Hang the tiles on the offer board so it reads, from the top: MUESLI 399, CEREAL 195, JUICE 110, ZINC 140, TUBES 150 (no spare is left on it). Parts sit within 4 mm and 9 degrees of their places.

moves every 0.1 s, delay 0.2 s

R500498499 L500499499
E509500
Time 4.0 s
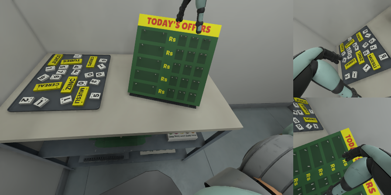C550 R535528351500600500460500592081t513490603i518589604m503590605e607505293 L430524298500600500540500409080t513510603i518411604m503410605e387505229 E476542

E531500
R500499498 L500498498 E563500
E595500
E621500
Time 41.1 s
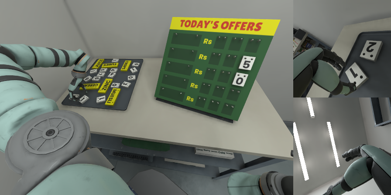C549 R558541255474412539573456448081t513490603i518589604m503590605e560626190 L398610357501600500557500582042t512488604i518434605m503433605e402528314 E539542

hold
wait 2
L501499498
L502499498
hold
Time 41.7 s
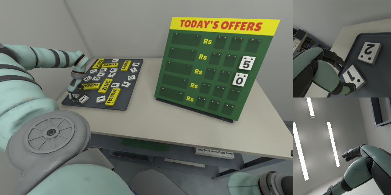C549 R558541255474412539573456448081t513490603i518589604m503590605e560626190 L397610357500600500557500582042t512488604i518434605m503433605e401528314 E539542

hold
L501499499500499500500t500501500i500498500m500499500
L502501500t500507500i500493500m500493500
L501502500
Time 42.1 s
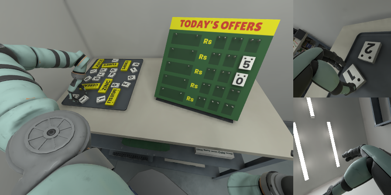C549 R558541255474412539573456448081t513490603i518589604m503590605e560626190 L397610357500600500557500582042t512488604i518434605m503433605e401528314 E539542

L500503499
L500505499
L501506499
L500505499
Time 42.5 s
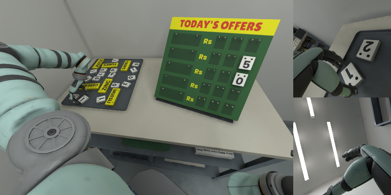C549 R558541255474412539573456448081t513490603i518589604m503590605e560626190 L398613357500600500556500583055t512494604i518427605m503426605e403529316 E539542

L500503498
L500501498
L500500499
hold
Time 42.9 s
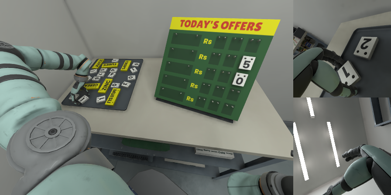C549 R558541255474412539573456448081t513490603i518589604m503590605e560626190 L398615357500600500556500583055t512495604i518427605m503426605e403529317 E539542

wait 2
Lt501494500i500505500m500505500
L501499498
Lt500494500i500505500m500505500
Lt500495500i500505500m500505500
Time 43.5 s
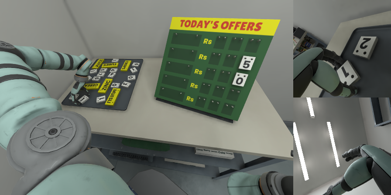C549 R558541255474412539573456448081t513490603i518589604m503590605e560626190 L398616357500600500557500582051t512493604i518429605m503428605e403529317 E539542

L500496499t500501500i500501500m500505500
L500493499t500499500m501500500
L500490499t500491499i500504499m500501499
L502487498t501483498i500509499m500503499
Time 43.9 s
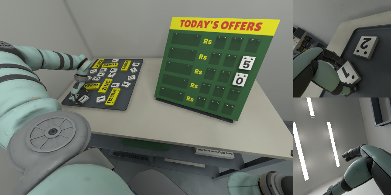C549 R558541255474412539573456448081t513490603i518589604m503590605e560626190 L398615357500600500556500583046t513491604i518432605m503433605e403529317 E539542

L511484497501499499500t501479497i499512499m500506499
L521484497503499498500t501481497i499512499
L532484496504499497500t501481497i499514498m500508499
L542483494505498495500
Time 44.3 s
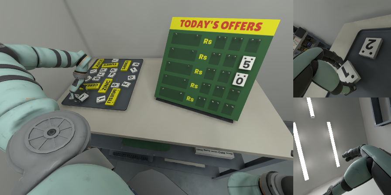C549 R558541255474412539573456448081t513490603i518589604m503590605e560626190 L401610357501600501556498583043t513488604i518432605m503432605e402528315 E539542

L551483492505497494500
L558483491506497494500
L561484491506498494500
L561484491506498494500
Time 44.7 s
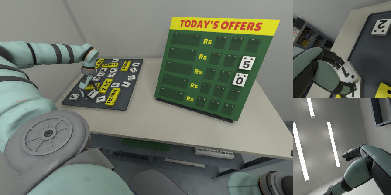C549 R558541255474412539573456448081t513490603i518589604m503590605e560626190 L421603355508599510553488584043t513488605i517433605m503432605e400526312 E539542

L561485491506498494500
L562485490506498494500
L562485490506498494500
L562485489506498494500e524495520
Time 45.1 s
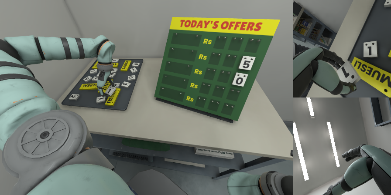C549 R558541255474412539574456448081t513490603i518589604m503590605e560626190 L448597352515597520549475583043t513488605i517433605m503432605e403526316 E539542

L562484489506499494500
L562484489507499495500
L562485489507499495500
L562485489507499495500
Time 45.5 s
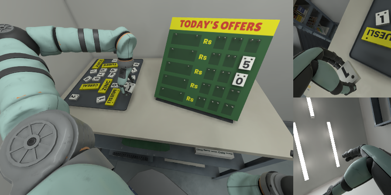C549 R558541255474411539574456448081t513490603i518589604m503590605e560626190 L479590348522592531545462581043t513488605i517433605m503432605e417524327 E539542

L562485488507498495500
L561485488507498495500e549491515
L561485488507499496500e552491512
L562485487508499496500
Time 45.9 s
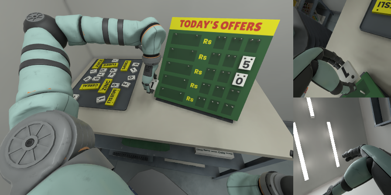C549 R558541255474412539574456448081t513490603i518589604m503590605e560626190 L503584344526588540541452578043t513488605i517433605m503432605e431523334 E539542

L563486487509499495500
L563487487509499495500
L563488488510498496500
L562490489510498496500
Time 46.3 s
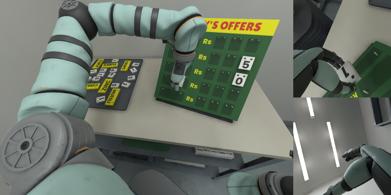C549 R558541255474411539574456448081t513490603i518589604m503590605e560626190 L530578340529581551537441572043t513488605i517433605m503432605e454519338 E539542

L558493491510499495500
L552496494509499495500
L542499498507499496500
L533503502506499497500
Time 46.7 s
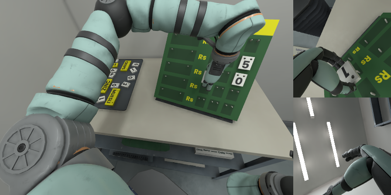C549 R558541255475411539574456448081t513490603i518589604m503590605e559626190 L559575337532570564531428563043t513488605i517433605m503432605e484518333 E539542

L523504504504499498500
L513503503503500498500
L506502502
L501500500
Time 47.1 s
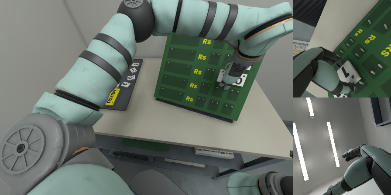C549 R558541255475411539574456448081t513490603i518589604m503590605e559626190 L569576338532565568528424559043t513488605i517433605m503432605e493520329 E539542

hold
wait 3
L498499500
hold
hold
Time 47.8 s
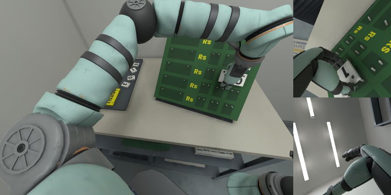C549 R558541255474411539574456448081t513490603i518589604m503590605e559626190 L570576339533564569528423558043t513488605i517433605m503432605e494520329 E539542

hold
L500499500
L501500502
L501502503
L501502503
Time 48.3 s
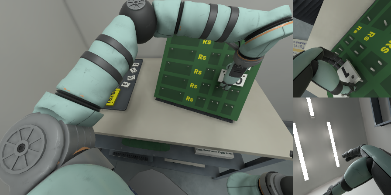C549 R558541255474411539574456448081t513490603i518589604m503590605e559626190 L570577339533564569528423558043t513488605i517433605m503432605e494521329 E539542

L501502503
L501502503
L501501503
L501501503
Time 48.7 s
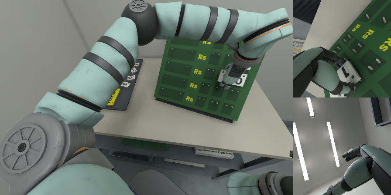C549 R558541255474411539574456448081t513490603i518589604m503590605e559626190 L571579341533564569528423558043t513488605i517433605m503432605e495522329 E539542

L501502503
L501503503
L500502503
L500501502
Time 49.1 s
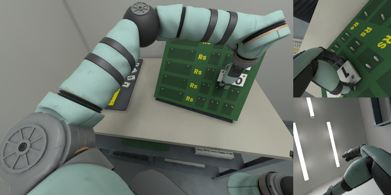C549 R558541255474411539574456448081t513490603i518589604m503590605e559626190 L572580343533564569528423558043t513488605i517433605m503432605e495523329 E539542

hold
hold
hold
Lt500480496i501513498
L499498499t500487498i500509499m500505499
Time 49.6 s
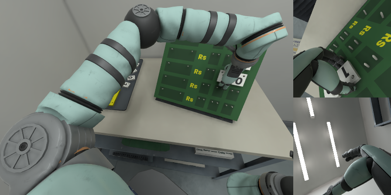C549 R558541255474411539574456448081t513490603i518589604m503590605e559626190 L572581344533564569528423558043t513488605i517433605m503432605e496524329 E539542

L499497498t500497500i500502500m500501500
Lt501501500i499499500m500499500
Lt501501500i499498500m500498500
Lt500501500i500498500m500498500
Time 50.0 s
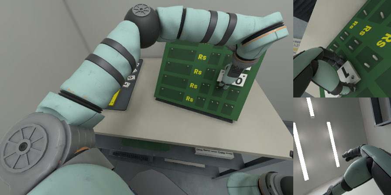C549 R558541255474411539574456448081t513490603i518589604m503590605e559626190 L572580343534564569528423558044t512489605i518433605m503432605e496524329 E539542

Lt500502500i500497500m500497500
L498498498t500503500i500497500m500497500
L497496496m500498500
L496492493t500502500i500499500
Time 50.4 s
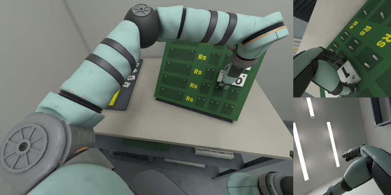C549 R558541255474411539574456448081t513490603i518589604m503590605e559626190 L572580343533564569528423558049t513491605i517430605m503429605e496524329 E539542

L494488488
L489486486499499500500
L481487489497498501500
L472491494494498502500m501500500
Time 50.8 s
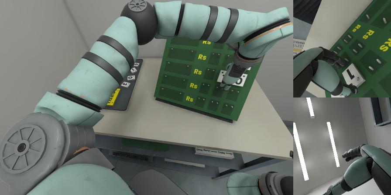C549 R558541255474411539574456448081t513490603i518589604m503590605e559626190 L570577339533564569528423558052t512493605i517428605m503428605e494521329 E539542

L461495498491496502500
L452499502490494502500
L444503507488493502500
L439506511486492502500
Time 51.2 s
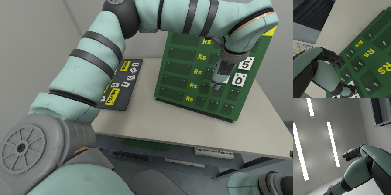C549 R558541255474412539574456448081t513490603i518589604m503590605e559626190 L556574337529571564526430567053t512493605i517428605m504428605e484518333 E539542

L437509512486492502500
L437511513486492503500e443507504
L438512513487492503500
L438513512487492502500
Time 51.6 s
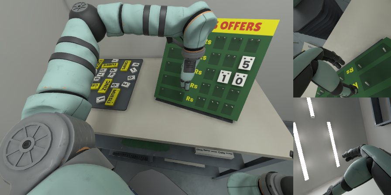C549 R558541255474412539573456448081t513490603i518589604m503590605e560626190 L530578341521583551519445581053t512493605i517428605m504428605e459521339 E539542

L438513512488492502500
L438513512488491503500
L438514511489491503500
L438514510489492502500
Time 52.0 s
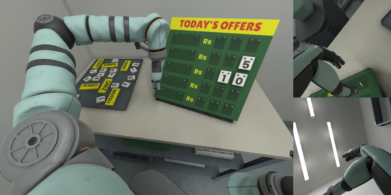C549 R558541255474412539573456448081t513490603i518589604m503590605e560626190 L499585347512593535508464593053t512493605i517428605m504428605e430525334 E539542

L437514510490492502500
L437514509490491502500
L437515508490491502500
L438515507491492502500
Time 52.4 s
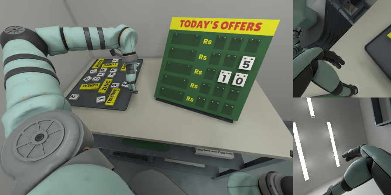C549 R558541255474412539573456448081t513490603i518589604m503590605e560626190 L471592351507598521496479598053t512493605i517428605m504428605e413527325 E539542

L438516507492492502500
L439517506492492503500
L445517504493492503500
L452517503495493502500
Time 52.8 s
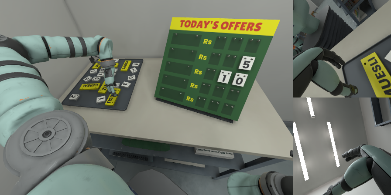C549 R558541255474412539573456448081t513490603i518589604m503590605e560626190 L447599354504599510486491599053t512493605i517428605m504428605e406527319 E539542

L461517502496495502500
L472515500497497502500
L482511500
L489507499499499501500
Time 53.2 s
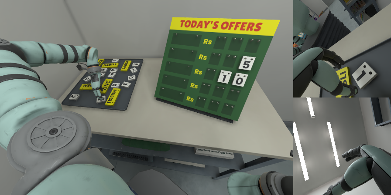C549 R558541255474412539573456448081t513490603i518589604m503590605e560626190 L428607355501600501477499597053t512493605i517428605m504428605e404528318 E539542

hold
L499499499
L500499499
hold
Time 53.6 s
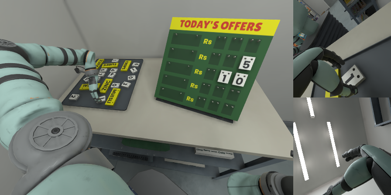C549 R558541255474412539573456448081t513490603i518589604m503590605e560626190 L424610355500600499475501597053t512493605i517428605m504428605e405530319 E539542

L501499499t500497500i500503500m500503500
L502503499501500500500t500496500m500502500
L503506499t501500500i501500500m500501500
L502507499t500498500i500502500m500501500
